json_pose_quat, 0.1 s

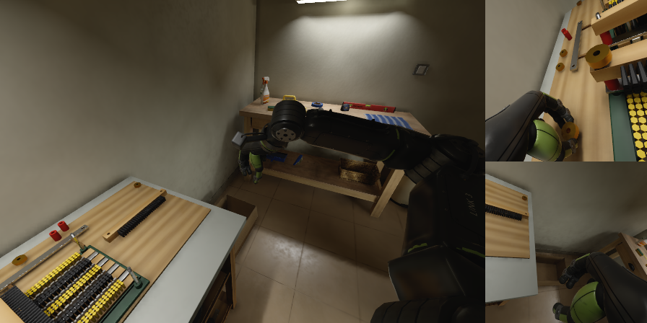R 468 -283 262, -1 0 -100, 100 0 -1, 30, tips 15 24 124, 24 69 125, 6 69 125, -10 40 66, -21 39 59. L 502 563 44, 0 0 -100, -92 38 1, 22, tips 15 -29 124, 24 -66 126, 6 -65 125, -10 -40 61, -21 -40 55. Base. Camera 101 -43 590, 73 -42 -54, -50 -87 0
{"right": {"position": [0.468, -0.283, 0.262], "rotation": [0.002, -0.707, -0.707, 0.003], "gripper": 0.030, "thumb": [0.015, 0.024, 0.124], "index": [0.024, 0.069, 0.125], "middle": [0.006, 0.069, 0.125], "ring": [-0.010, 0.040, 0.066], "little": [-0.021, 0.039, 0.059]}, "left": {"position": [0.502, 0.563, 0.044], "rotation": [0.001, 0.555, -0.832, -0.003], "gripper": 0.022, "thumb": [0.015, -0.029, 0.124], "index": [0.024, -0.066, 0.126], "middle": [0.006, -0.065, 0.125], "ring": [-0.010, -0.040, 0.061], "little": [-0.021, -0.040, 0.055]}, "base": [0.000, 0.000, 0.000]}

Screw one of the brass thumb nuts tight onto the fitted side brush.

{"right": {"position": [0.467, -0.283, 0.262], "rotation": [0.002, -0.707, -0.707, 0.002], "thumb": [0.015, 0.025, 0.124]}, "left": {"position": [0.508, 0.537, 0.084], "rotation": [0.002, 0.594, -0.805, -0.002], "gripper": 0.007, "thumb": [0.017, -0.043, 0.120], "index": [0.023, -0.059, 0.124], "middle": [0.006, -0.058, 0.123], "ring": [-0.010, -0.040, 0.058], "little": [-0.021, -0.040, 0.053]}}
